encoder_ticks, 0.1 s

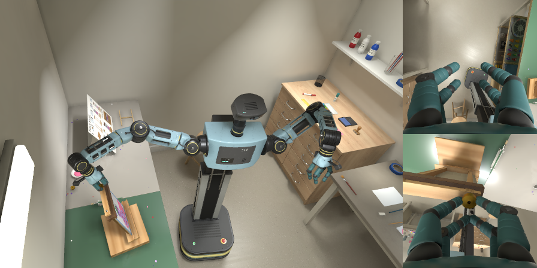R joints 32 112 -53 55 122 -105 102, 188 -681 419, -12 32 -94, -89 -45 -4, 19, tips 18 -19 131, 19 17 131, -19 5 127, -19 -5 127. L joints 32 131 4 119 -46 87 -51, 339 335 612, 31 0 -95, 26 -96 9, 36, tips 19 26 131, 19 -26 131, -19 -26 131, -19 26 131. Torso joints 854. Base. Camera 998 -429 1589, -69 18 -70, 13 98 12
2417,3317,1440,2675,3440,859,3210,19,18,-19,131,19,17,131,-19,5,127,-19,-5,127,2413,3537,2088,3404,1528,3033,1473,36,19,26,131,19,-26,131,-19,-26,131,-19,26,131,854,0,0,2048

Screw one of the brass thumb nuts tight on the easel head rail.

2402,3324,1439,2680,3469,872,3418,4,18,-5,127,19,-6,121,-19,-4,123,-19,4,123,2413,3537,2088,3404,1528,3033,1473,36,19,26,131,19,-27,131,-19,-26,132,-19,26,131,854,0,0,2048
